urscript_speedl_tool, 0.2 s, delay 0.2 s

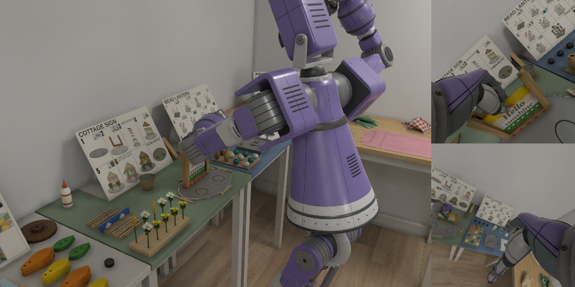R 369 210 1530, 0 100 0, -68 0 73, 96, tips 15 -12 123, 21 106 124, 4 106 125, -13 107 122. L -83 661 1467, -15 99 4, 78 15 -60, 8, tips 14 -35 126, 21 -59 126, 5 -58 125, -10 -40 66. Base. Camera 799, 0 39 92, 100 0 0

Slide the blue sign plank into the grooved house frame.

speedl(in_tool([0.000, 0.000, 0.000, 0.00, 0.00, 0.00]), a=5) # right
rq_move(0) # right
set_thumb([0.000, 0.000, 0.000]) # right
set_index([0.000, 0.000, 0.000]) # right
set_middle([0.000, 0.000, 0.000]) # right
set_ring([0.000, 0.000, 0.000]) # right
speedl(in_tool([-0.002, 0.089, -0.126, -0.02, 0.01, -0.02]), a=5) # left
rq_move(218) # left
set_thumb([0.000, 0.000, 0.000]) # left
set_index([0.000, 0.000, 0.000]) # left
set_middle([0.000, 0.000, 0.000]) # left
set_ring([0.000, 0.000, 0.000]) # left
set_base([0.000, 0.000, 0.00])
